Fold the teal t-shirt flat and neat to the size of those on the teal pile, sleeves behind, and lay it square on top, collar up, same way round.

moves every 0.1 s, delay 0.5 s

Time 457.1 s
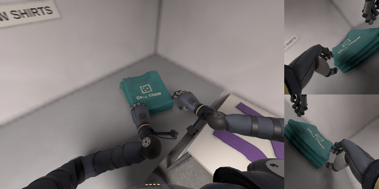C548 R548620343483583554449446567040t515519624i521575626m504574625r487575622l472577609e634561268 L497620325480583553514556418040t515481624i521426625m504425625r487425622l472423609e438626264 E491549

R506486508494498500500 L478492508497510498500t500494499i500503499
R506486508494497500500t500498500i500502500r500502500 L478493509497510498500t500499500i500501500m500502500r500502500l500502500
R506486508494497500500m500501500 L478493510497510498500t500496500i500503500m500501500e463485500
R507487508494498500500i500502500m500501500r500502500l500502500 L479494511496510498500t500500501i500501500m500502500r500502500l500502500
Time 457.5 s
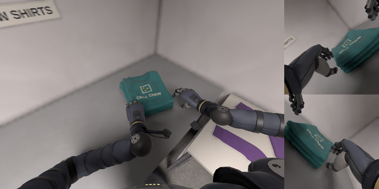C548 R549617345482585549447450568042t515518624i521575626m504575625r487576622l472578609e635558267 L492618327486584552508553416038t515480624i521427625m504426625r488426622l472424609e431625264 E491549

R506487508494498500500m500501500r500501500 L480495512496511498500t500496500i500502500
R506487509494497500500t500498500i500502500m500502500r500502500 L480496512497511498500t500501500m500503500r500502500l500502500
R505488509493497500500r500501500 L480497513497510498500t500497499i500502500m500501500
R505488509494497500500t500497500i500502500m500502500r500502500l500502500 L481498514497510498500t500501500i500501500m500502500r500502500l500502500
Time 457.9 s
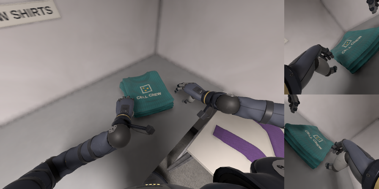C548 R552611348481590540444456570045t515516624i521577626m504577625r487578622l472579609e636555265 L483615330496587549496549413031t515475624i521430625m504429625r488428622l472426609e416622263 E491549

R505489509495497500500 L482499516497512500500t500496500i500501500m500500499
R505489509496498499500t500497500i500503500m500503500r500503500l500503500 L483500516497514501500t500500501i500501500m500502500r500502500l500502500
R505489510497499498500i500502500m500502500 L482499517497514502500t500495499i500503500
R505489510498499498500t500497500i500503500m500503500r500503500l501503500 L482500518497514502500t499500500i500502500r500502500l501502500
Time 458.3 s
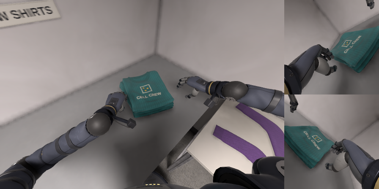C548 R555605351480593531441463572048t515515624i521579626m504579625r487579622l472581609e636554265 L474613335506590544482544412027t515474624i521432625m504431625r488430622l472428609e401613262 E491549

R505489510498498498500 L482501519497515501500t500496499m500499500
R504489511498498498500t501497500i500503500m500503500r500503500l500502500 L482501520497515501500t501492498i500503499m500501499r500502500l500502500
R504490512497498498500 L482501521498515502500t501500500i500501500m500501500
R504490513497499498500t500497500i500503500m500503500r500503500l500502500 L482502522498515502500t500496499i500503499m500502500r500502500l500502500
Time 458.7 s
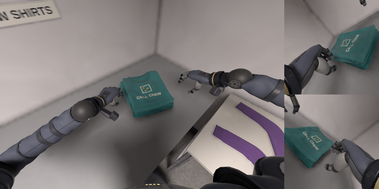C548 R557600355479595524438469572054t514512624i521581626m504581625r487582622l472584609e635555267 L467613342514592537465540415024t515472624i521433625m504432625r488433622l472430609e388603261 E491549

R504491513498499497500t500498500 L482502523497514502500t499504501i500498500m500499500
R504490513498498497500t500497500i500503500m500503500r500503500l501502500 L482502524497514502500t500495499i500503500m500501500r500502500l500502500
R504491513498498498500t500498500l500501500 L483503525497515502500t500502501i500500501m500503500
R504492513498499498500t500498500i500502500m500502500r500502500l500502499e494501514 L485504525498515501500t500497499i500501500m500501500l500502500
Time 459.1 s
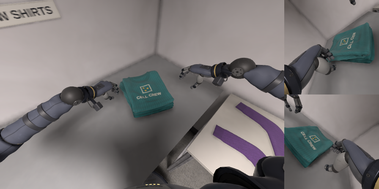C548 R559595360482596520435473571060t515509624i521584626m504584625r487585622l472587609e634557271 L459613350518594529446535423016t516466623i521436625m504433625r488435622l472432609e380591263 E491549

R503493512498499498500e493500515 L487503522498513501500t501487496i500506498m500504499r500501500
R502493510498499498500t500498500i500501500m500501500r500501500l500502499e495501511 L489503519498510502500t500502501i501500500m500499500
R502495507499499499500t500499500l500501500 L492502514499507502500t500498500i500503500m500501500
R501497505l500499500 L495502509500505501500t499509503i500498502m500501501
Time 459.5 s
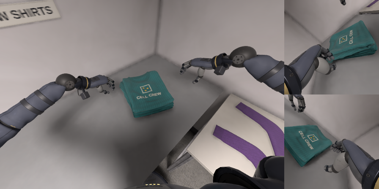C548 R561592365485598516433478571064t515507624i521587626m504587625r487587622l472589609e632559277 L452614359520595522431530434017t515467623i521436625m504434625r488436622l472434609e380584269 E491549

R501498502l500500501 L497501505500503500500t500499500i499500500m500501500
Lt501490497i500505498m500503499
Lt500503501i500499500m500501500
R499500500 Lm500501501
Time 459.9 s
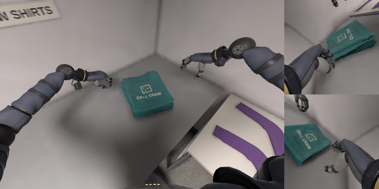C548 R562588370488598512431482570068t515505624i521589626m504589625r487589622l472591608e629560283 L445616369522597514418526449008t516461622i521440624m504436624r488438622l472436609e386583278 E491549

hold
L500503502
L499506504501500499500t500501500
L499508507502499497500
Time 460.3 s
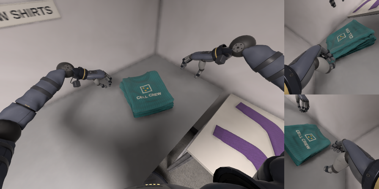C548 R562588371488598512431483570069t515505624i521589626m504589625r487589622l472591609e628560284 L444616371523597513416526452004t516459622i521442624m504438624r488438621l472436609e389583281 E491549

L499511509502499497500i500501500r500501500
L500514511502499496500
L500517513503498495500t500499500i500501500m500501500l500501500
L501517513503498495500
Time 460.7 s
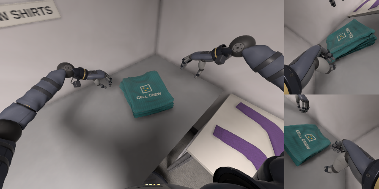C548 R562588372488598512431482570069t515505624i521589626m504589625r487589622l473590609e628560285 L444617372523596513416526452014t515467624i521439625m504439626r488438621l472436609e389583281 E491549

L501516512503498496500
L501516511504498496500
L503515510503498495500
L503515510502499496500
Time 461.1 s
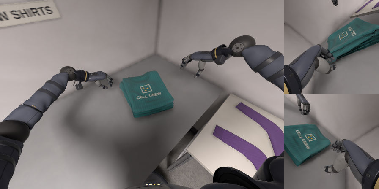C548 R562588372488598512431482570069t515505624i521589626m504589625r487589622l473590609e628560285 L444622377528595517419533451013t515468624i521439625m504439626r488439621l472436609e392586282 E491549

L503514510503499497500
L504514509503499497500
L505513509502499497500
L504511508501499498500
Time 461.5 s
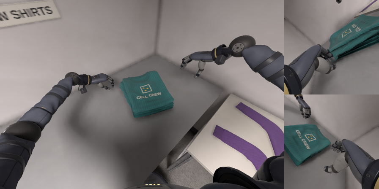C548 R562588372488598512431483570069t515505624i521589626m504589625r487589622l473590609e628560285 L444630382534591522423541451012t515467624i521440625m504440626r488439621l472437609e398591284 E491549

L504509506501499498500
L503507504
L502505502501500499500
hold
